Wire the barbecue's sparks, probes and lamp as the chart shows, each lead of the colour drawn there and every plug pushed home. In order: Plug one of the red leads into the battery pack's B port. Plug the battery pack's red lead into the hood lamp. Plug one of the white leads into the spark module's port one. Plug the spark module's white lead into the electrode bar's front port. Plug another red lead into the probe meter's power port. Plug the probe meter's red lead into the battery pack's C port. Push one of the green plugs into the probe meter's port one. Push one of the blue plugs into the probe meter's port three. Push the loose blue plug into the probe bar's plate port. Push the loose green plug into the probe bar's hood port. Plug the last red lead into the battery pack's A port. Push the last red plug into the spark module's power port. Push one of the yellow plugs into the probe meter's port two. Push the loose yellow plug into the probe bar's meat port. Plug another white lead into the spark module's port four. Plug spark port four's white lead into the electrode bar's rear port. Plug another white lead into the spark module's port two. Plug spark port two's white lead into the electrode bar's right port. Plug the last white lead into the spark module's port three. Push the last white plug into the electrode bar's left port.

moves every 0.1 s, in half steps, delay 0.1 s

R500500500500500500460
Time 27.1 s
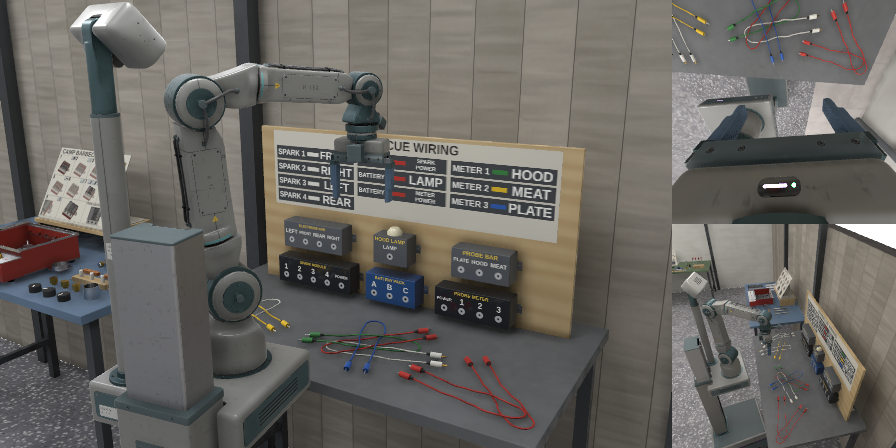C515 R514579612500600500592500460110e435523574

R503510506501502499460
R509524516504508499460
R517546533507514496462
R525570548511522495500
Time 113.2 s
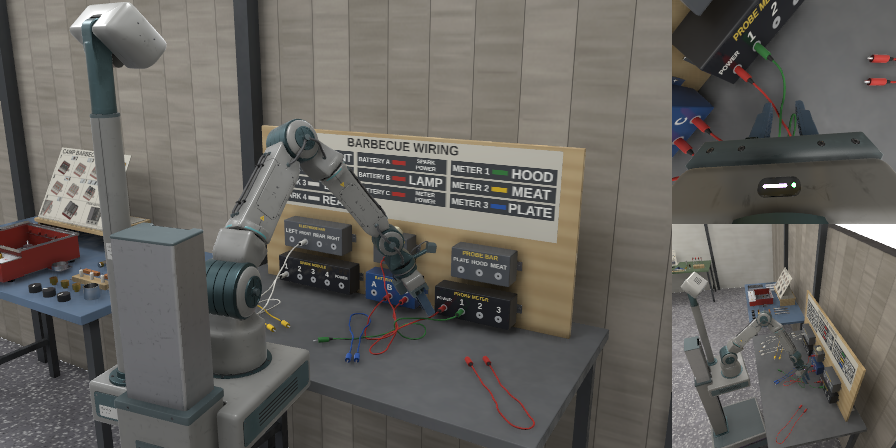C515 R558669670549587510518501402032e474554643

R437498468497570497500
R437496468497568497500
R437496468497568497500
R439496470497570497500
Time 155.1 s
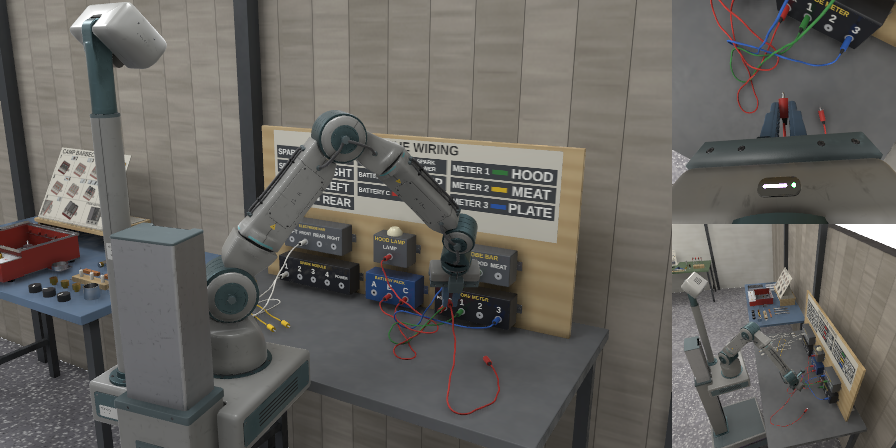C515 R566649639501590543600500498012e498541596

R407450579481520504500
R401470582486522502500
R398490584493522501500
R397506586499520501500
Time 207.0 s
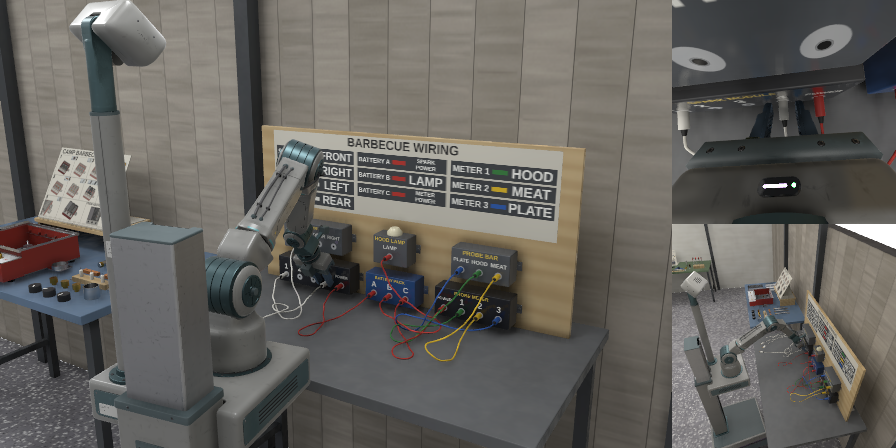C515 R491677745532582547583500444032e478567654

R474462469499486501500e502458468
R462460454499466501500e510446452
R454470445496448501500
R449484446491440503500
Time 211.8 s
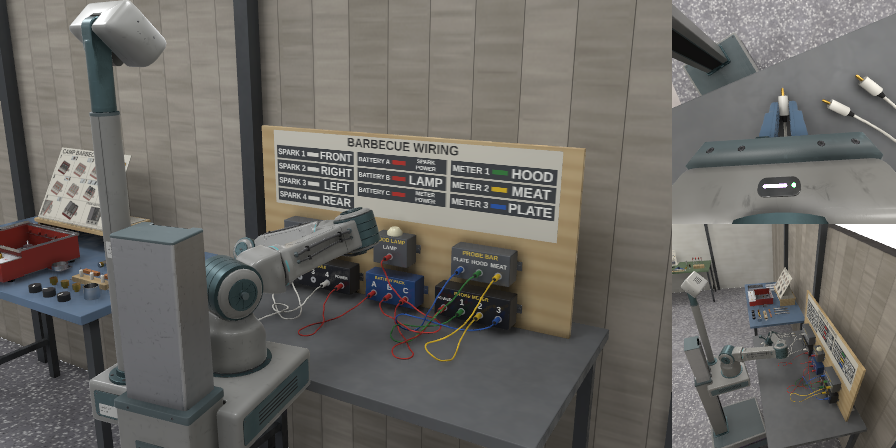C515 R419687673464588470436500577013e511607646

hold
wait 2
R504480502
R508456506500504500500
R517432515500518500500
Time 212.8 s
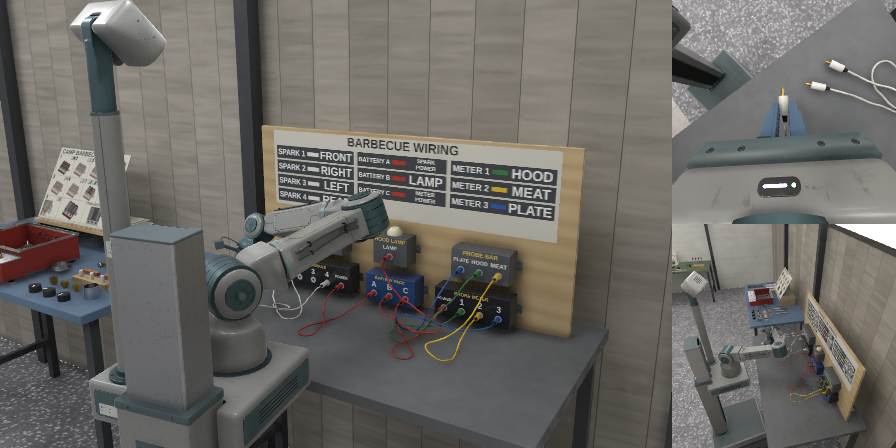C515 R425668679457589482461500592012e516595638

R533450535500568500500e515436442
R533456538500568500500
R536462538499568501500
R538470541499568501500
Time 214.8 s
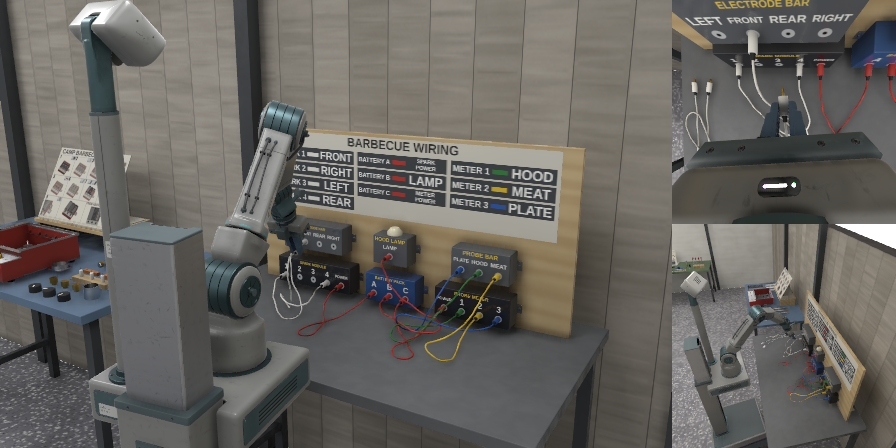C515 R472646731522588541588500452012e470542633

R531504545500508500500
R519504529
R511502517
R507502510
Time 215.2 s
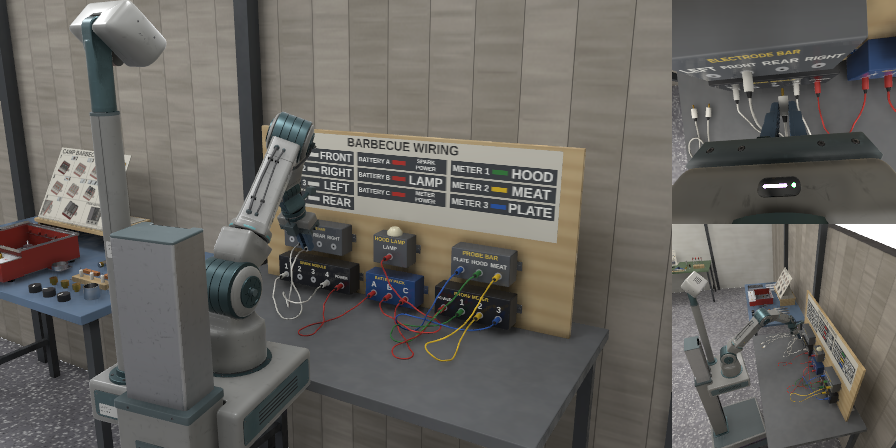C515 R479647739525588540584500446012e474550640

R505500506
R503500503
hold
hold
hold
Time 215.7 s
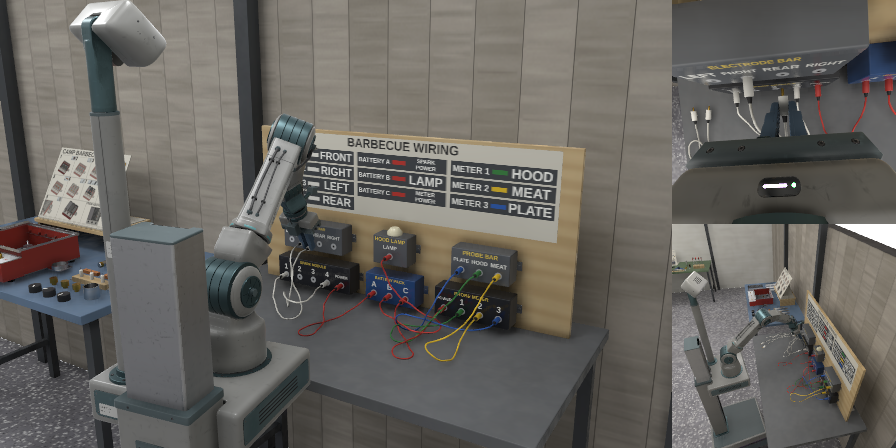C515 R479647741525588540584500446012e474551641

hold
R505502506501502499500
R511502512503502497500
R514502517
R512500519501500499500
R511500517
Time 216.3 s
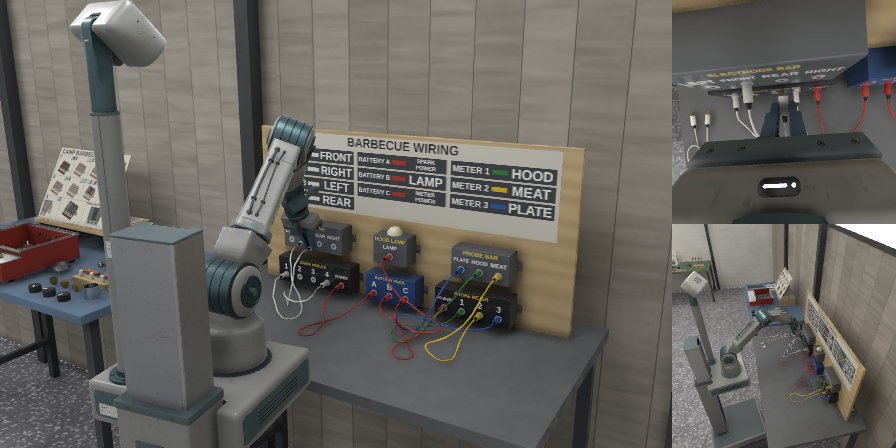C515 R481647743526587541584500446012e474552643

R511500517
R511500517
R514500520
R515500525
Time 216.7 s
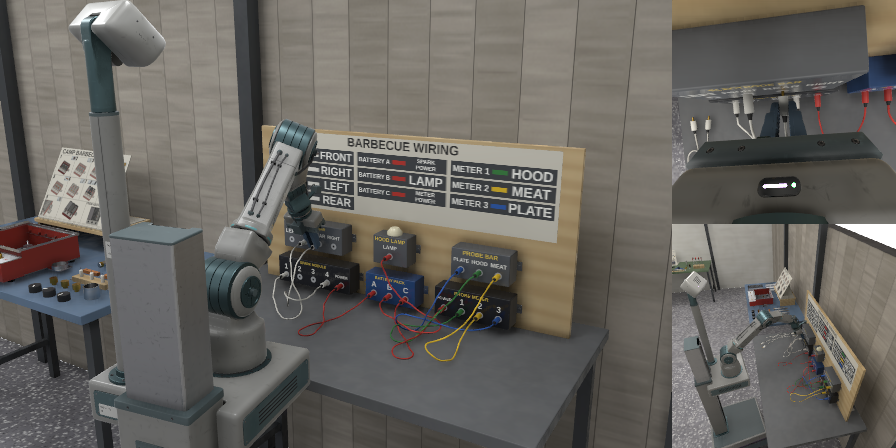C515 R483647746526588540584500446012e475555645

R518500527
R516502526
R512502519
R508502514
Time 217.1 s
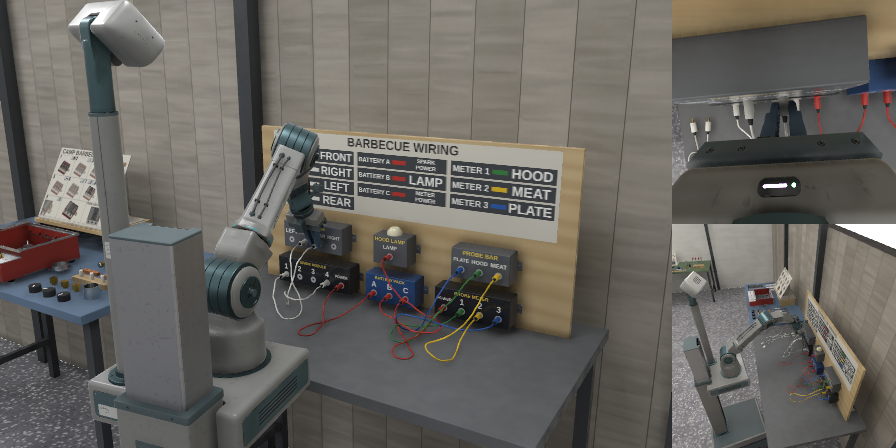C515 R484647747526589538584499445012e476557646

R504502507
R503502506
hold
hold
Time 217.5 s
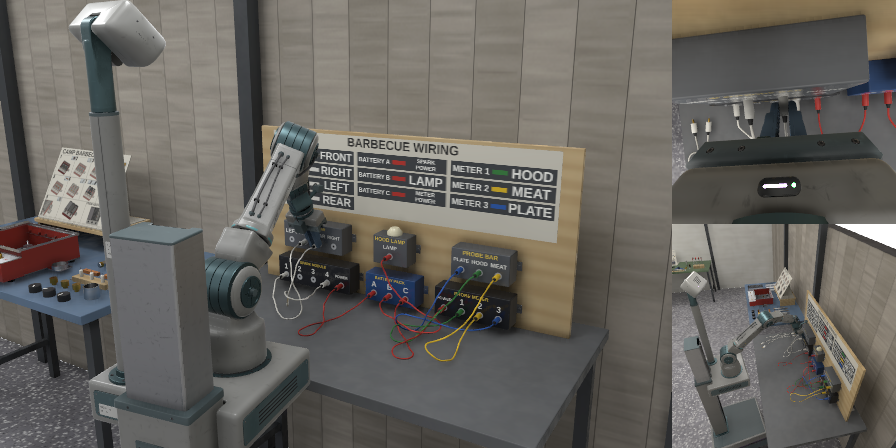C515 R484647747526588540584500445012e476556645

R501502501500500500500
hold
hold
hold
R500500500
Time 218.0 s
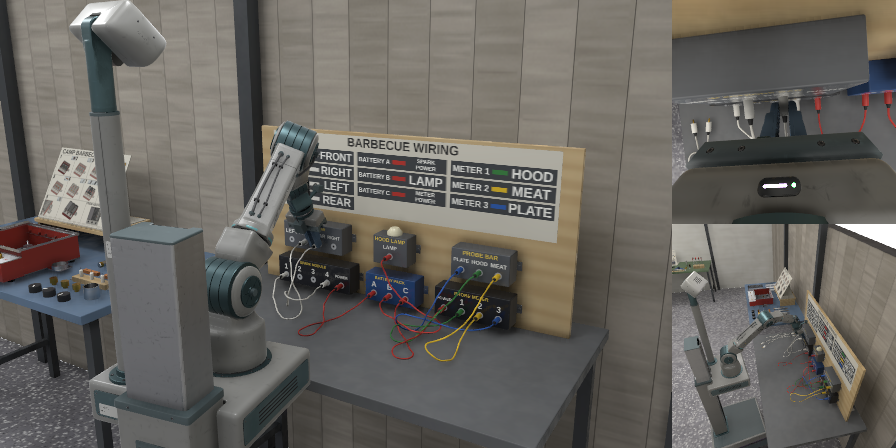C515 R484647747526588540584500445012e476556645

hold
hold
hold
R500500500500500500520
hold
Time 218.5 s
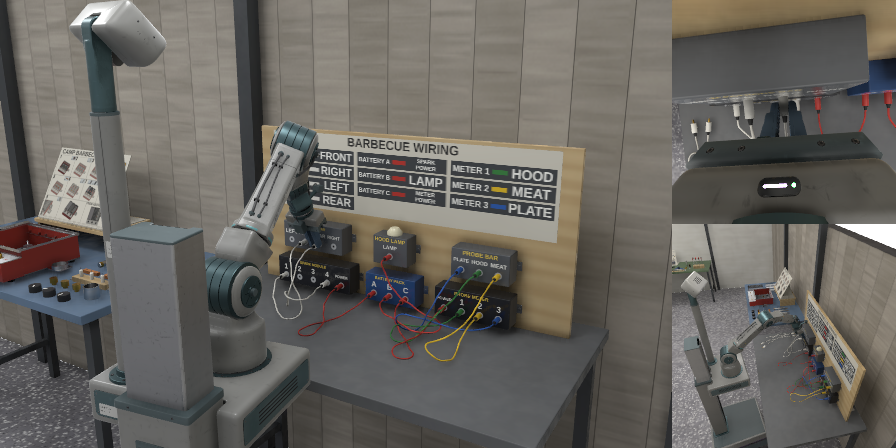C515 R484647747526588540584500445012e475555645

hold
hold
R499496499
R495480494501498499500
R486466483503492497500
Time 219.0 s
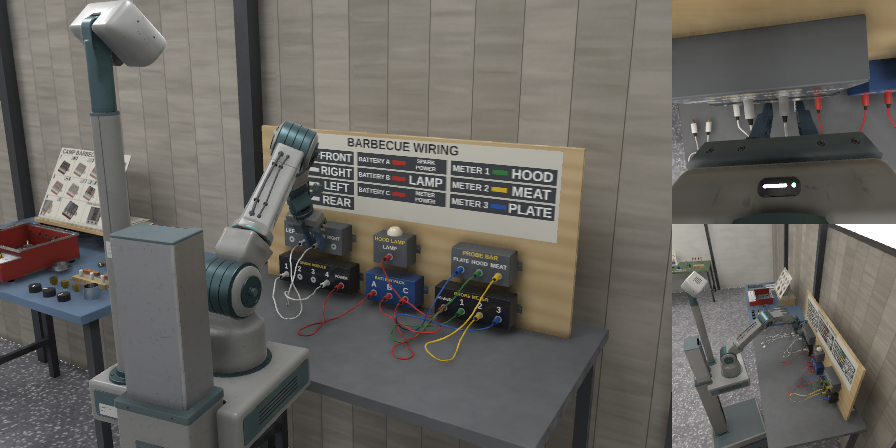C515 R484647747526588540584500445032e475555645

R471462467504472499500
R458468452504452499500
R454484448504438499500
R451498447504432499500
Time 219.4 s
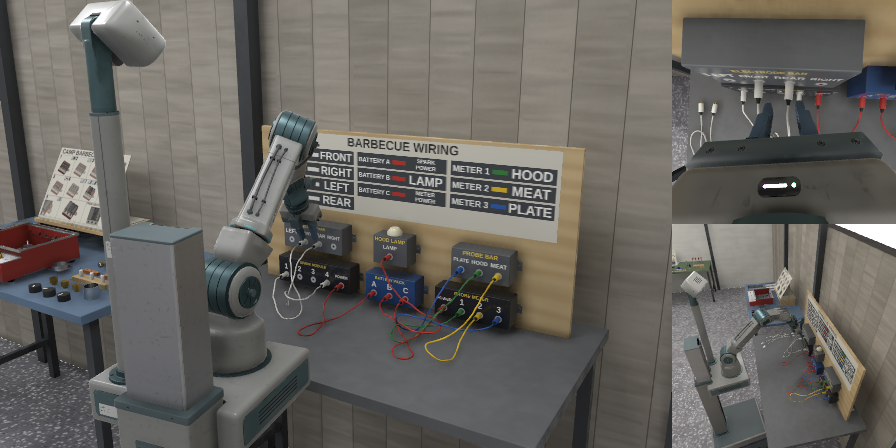C515 R478640741519586547593500463032e476547636

R452504449503430500500
R452504449504428502500e594524451
R451504450506428503500e609544455
R452504452506428503500e612562464
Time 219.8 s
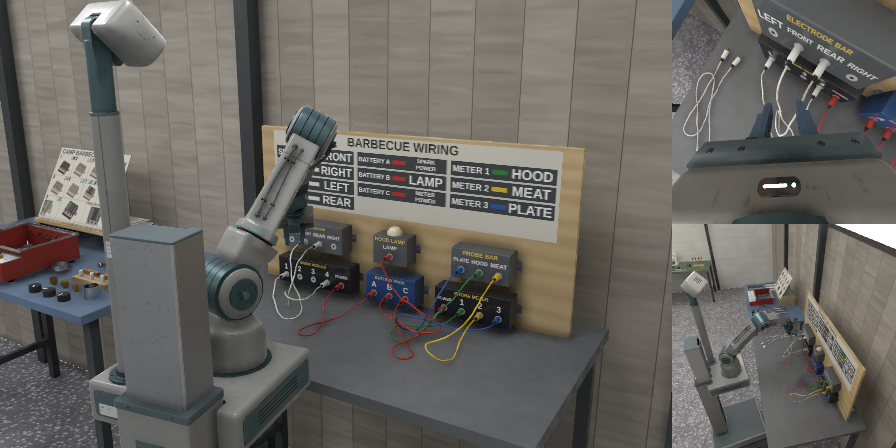C515 R467641730494585552599499513032e489546625

R450504456506428503500e608582475
R449506460506428503500e598598488
R447510467506428503500
R444514473504428504500
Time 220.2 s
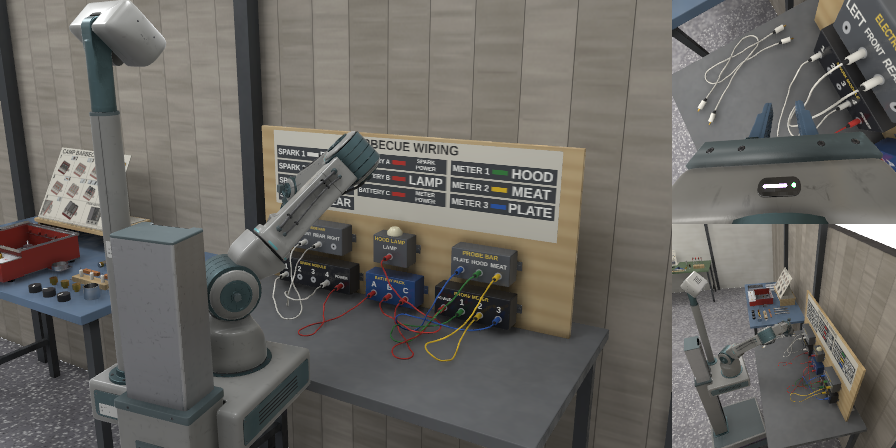C515 R457642720467583544580499561032e511561619

R441520481503428506500
R440524485501428504500
R437526488501428504500
R437526488501430504500
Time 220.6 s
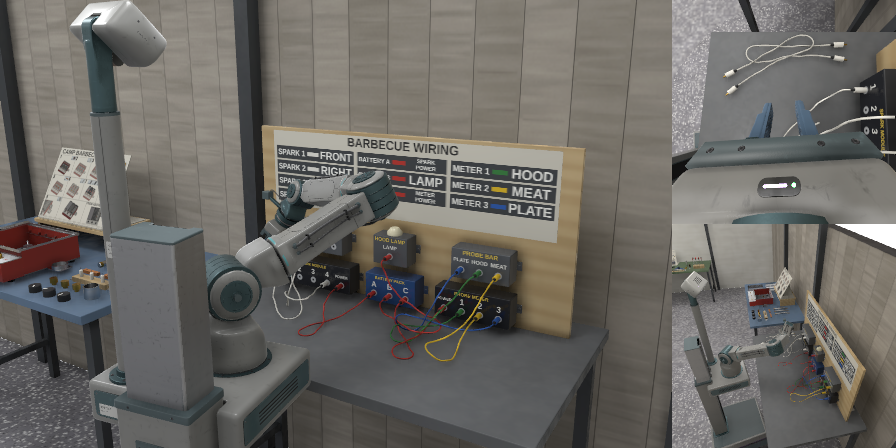C515 R444646716446581522538500593032e520584627

R438528490501430504500e468576574
R438528490501430504500e452570581
R437528488501430504500e441556577
R437526488498430504500e427546577
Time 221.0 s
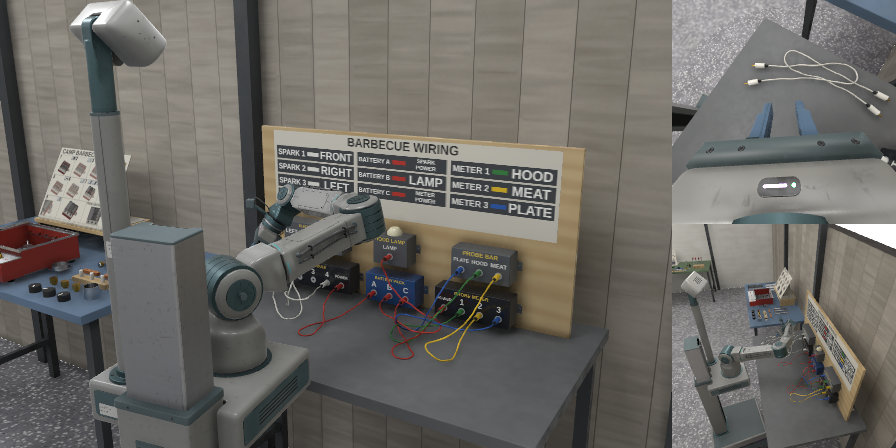C515 R431652713440579492486500599032e513600643

R437526488498428504500e411542581
R438528490498428504500e401538576
R437528488500430503500e392528572
R438528487499430501500e383524563
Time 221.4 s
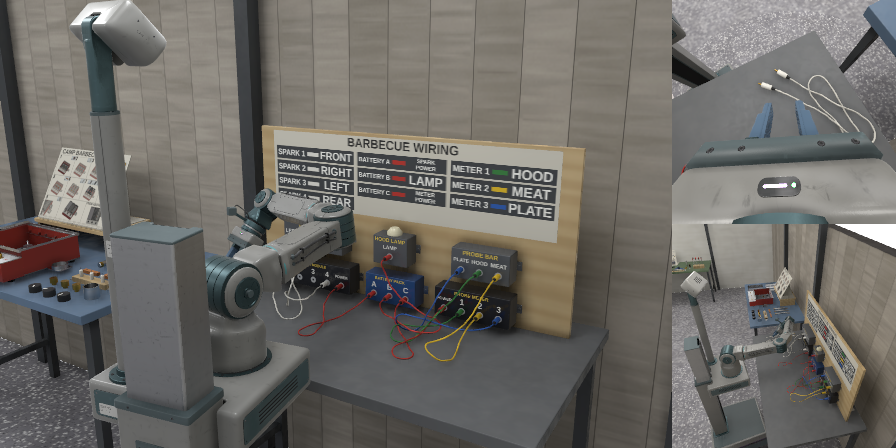C515 R417658711450577460438500578032e495609660

R437528488499430501500
R438532487496430501500e366510547
R441536484496434501500e366494535
R447540481497440500500e379488520
